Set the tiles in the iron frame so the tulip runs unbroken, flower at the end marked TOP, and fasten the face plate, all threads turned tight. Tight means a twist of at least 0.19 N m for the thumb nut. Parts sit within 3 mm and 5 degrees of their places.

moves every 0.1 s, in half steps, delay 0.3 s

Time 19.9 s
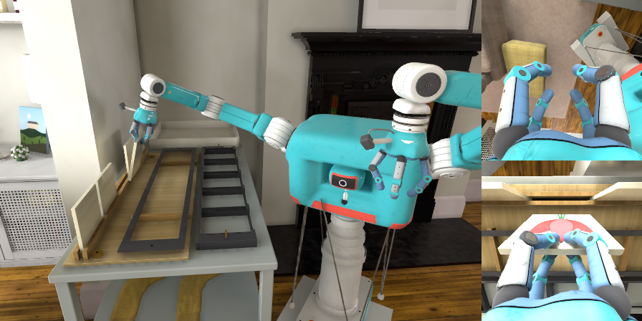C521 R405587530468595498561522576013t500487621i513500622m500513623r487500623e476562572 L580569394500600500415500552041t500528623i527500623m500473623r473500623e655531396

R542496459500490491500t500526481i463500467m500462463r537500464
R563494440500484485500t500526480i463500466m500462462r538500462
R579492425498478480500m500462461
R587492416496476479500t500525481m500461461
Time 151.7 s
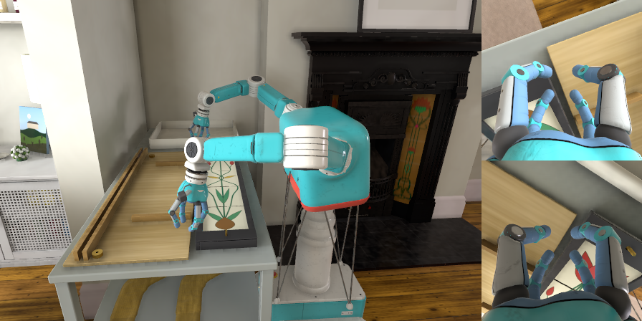C521 R441618635474597499595526484044t500470622i527500621m500527621r473500621e521554670 L459618434477595481417470452043t500529622i527500621m500473621r473500621e535551407

R382498459527444538500i503500500 L378502475459536519500e438522547
R382498459530446537500 L378500475458536516500t500501500e435526554
R386500461532450536500 L381500476458532516500
R395500465531456533500 L391500479459528515500
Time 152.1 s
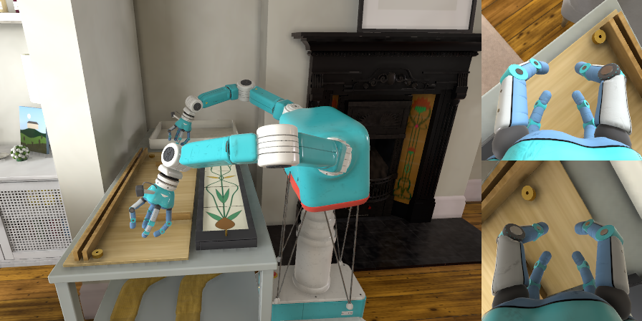C521 R415619626451587496582547531052t500467623i533500623m500532623r468500623e507558660 L432618429456583467414450488051t500533623i532500623m500468623r468500623e521554416

R416498472527466527500 L414500482467522512500
R439498480520476520500 L438498488474516508500
R470496489510488511500 L468498493487508505500
R493496497504496506500
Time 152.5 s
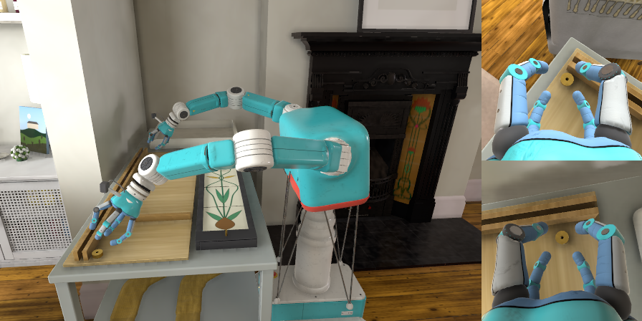C521 R391619618433574494552552567052t500467623i533500623m500533623r467500623e495566647 L407619424439566456421444524053t500533623i533500623m500467624r467500623e508561428

hold
hold
hold
hold
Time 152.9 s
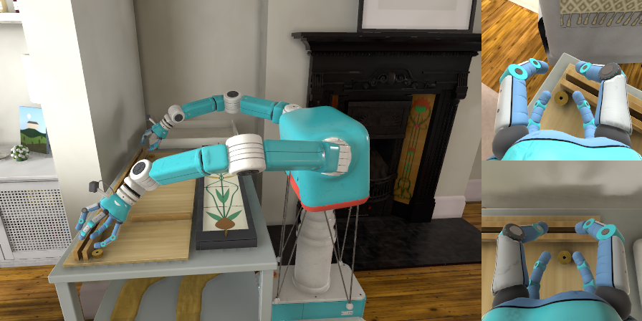C521 R385619616429570493542550575052t500467623i533500623m500533623r467500623e491570640 L400619422435561454424444533053t500533623i533500623m500467624r467500623e503565433

R502496501
L500498500
hold
L502498501
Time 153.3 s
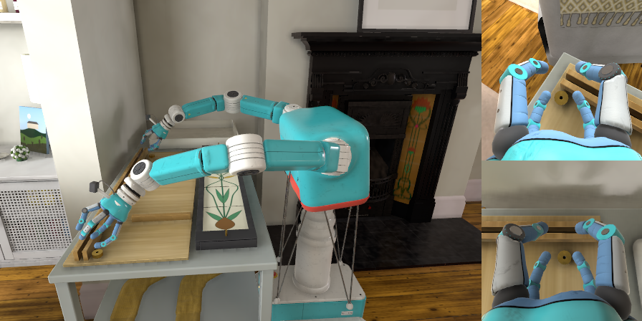C521 R385619616428570493542551575052t500467623i533500623m500533623r467500623e491569641 L400619422435561454424444533053t500533623i533500623m500467624r467500623e503565433

hold
hold
R503504503 L503504499
R504514506 L503514499
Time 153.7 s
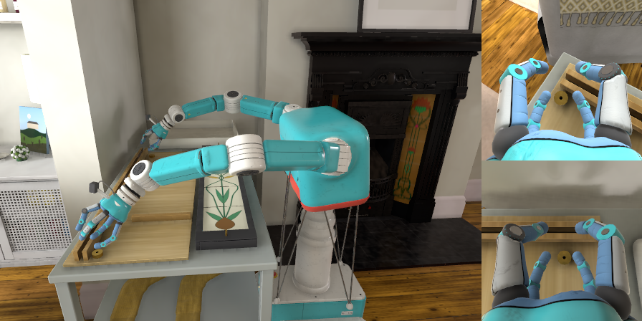C521 R384619616428570494542551575052t500467623i533500623m500533623r467500623e491570641 L400619422435561454424444532053t500533623i533500623m500467624r467500623e503565433

R506522507501500498500 L504522500
R506526507 L504526502
R505528504 L502528501
R504528502 L502526501
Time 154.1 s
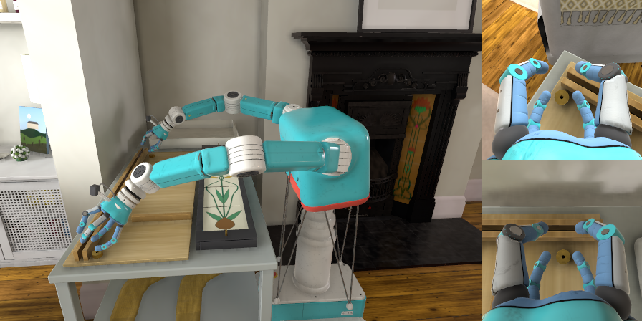C521 R385622617429570494543550575052t500467623i533500623m500533623r467500623e491570641 L401622422435561454424444532053t500533623i533500623m500467624r467500623e503566433

R503520499 L503518499
R503512499t500504500i496500500m500496500r505500500 L503512499t500496500i495500500m500505500r504500500
R502506501498502499500t500512500i488500500m500488500r512500500 L503504499498502499500t500488500i488500500m500513500r512500500
Rt500512500r512500500 L500500500t500488500i488500500
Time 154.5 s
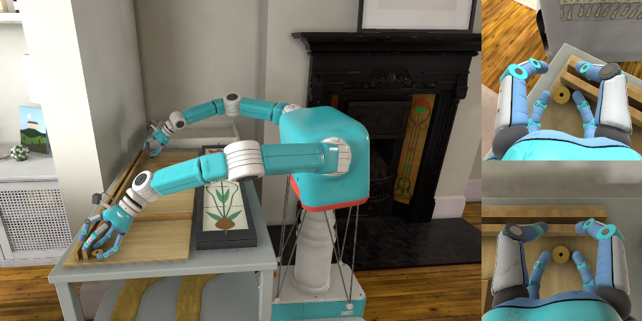C521 R385628618429570494543550575052t500467623i533500623m500533623r467500623e491573642 L401628422435561454424444533053t500533623i533500623m500467624r467500623e502570433

R501496498500500500500t500501499i498500499m500498499r503500499 L500496500t500498500i496500499m500504499r503500500
Rt500502498i495500497m500494497r507500496 L502496501502498501500t500498498i494500497m500507496r507500497
Rt500505497i491500496m500488495r512500494 Lt500496497i491500495m500512494r512500494
Rt500507497i489500496m500486495r514500494 Lt500493497i489500495m500514494r514500494
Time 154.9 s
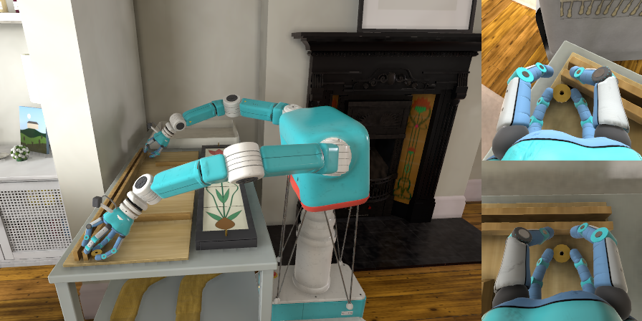C521 R385630618429571494544550575035t500478623i524500623m500526624r475500624e491574641 L401630422435561454424444534034t500523623i523500624m500475624r474500624e502571433

Li493500497
R502496501i497500498 Lt500498499
Ri499500499
Ri500500501
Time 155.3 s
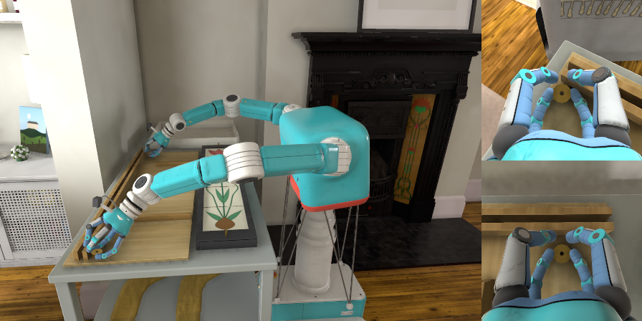C521 R385630617429570494543550575030t500482620i515500619m500525622r476500622e491574641 L401630422435561454424444533029t500519620i514500619m500476622r475500622e502571434

Ri501500501
hold
L502494501
hold
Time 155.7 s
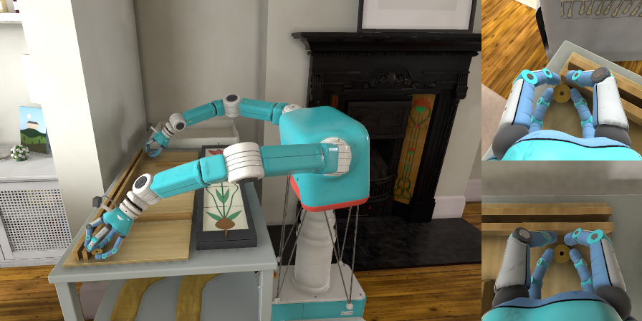C521 R385630617429570494543550575029t500482619i514500619m500525622r476500622e491574641 L401630422435561454424444533028t500517620i512500618m500476622r475500622e502571434

hold
hold
hold
hold
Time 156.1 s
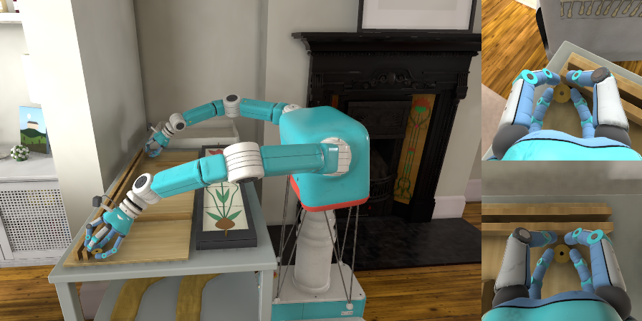C521 R385630617429570494543550575029t500483619i514500619m500525622r476500622e491574641 L401629422435561454424444533028t500517620i512500618m500476622r475500622e502571434

hold
hold
hold
hold
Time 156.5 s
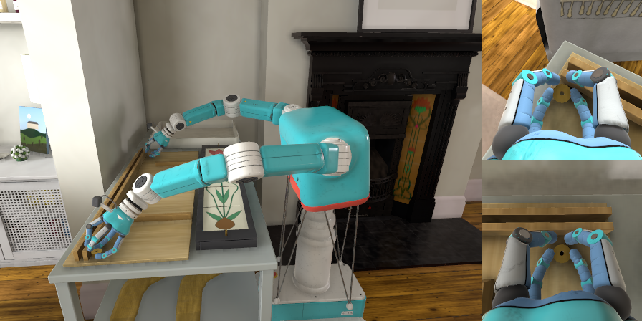C521 R385630617429570494543550575029t500483619i514500619m500525622r476500622e491574641 L401629422435561454424444533028t500517620i512500618m500476622r475500622e502571434

hold
hold
hold
hold
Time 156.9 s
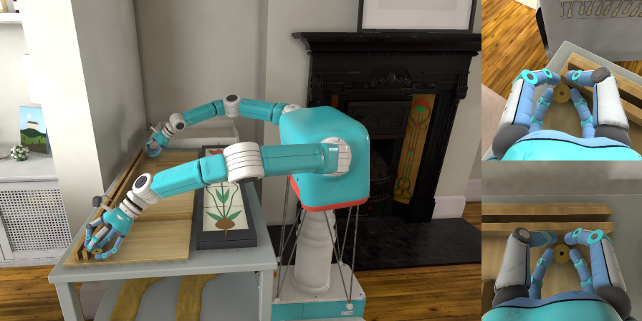C521 R385630617429570494543550575029t500483619i514500619m500525622r476500622e491574641 L401629422435561454424444533028t500517620i512500618m500476622r475500622e502571434

hold
hold
hold
hold
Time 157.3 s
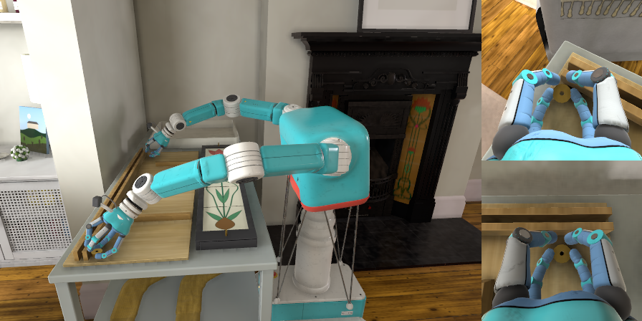C521 R385630617429570494543550575029t500483619i514500619m500525622r476500622e491574641 L401629422435561454424444533028t500517620i512500618m500476622r475500622e502571434

hold
hold
hold
hold
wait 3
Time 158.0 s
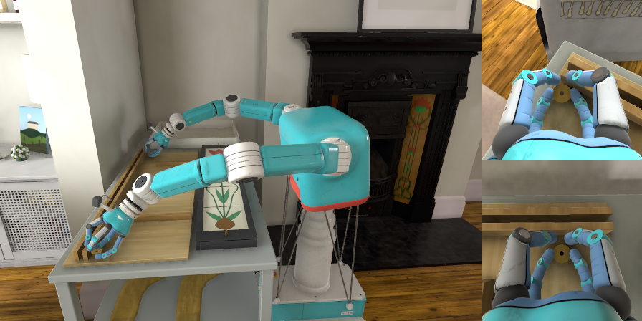C521 R385630617429570494543550575029t500483619i514500619m500525622r476500622e491574641 L401629422435561454424444533028t500517620i512500618m500476622r475500622e502571434

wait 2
R506490501e504486502 L505492502
R515486500 L511486505
R532484501 L528484510
R552486501i499500499 L547486516
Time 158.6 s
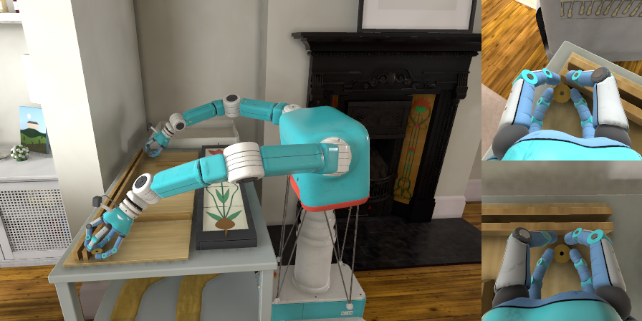C521 R385630617429570494543550575029t500483619i514500619m500525622r476500622e491574641 L401629422435561454424444533028t500517620i512500618m500476622r475500622e502571434

R574490502 L567490527
R589494502 L580494533e531460470
R593498502 L583496534
R590500500 L581496533
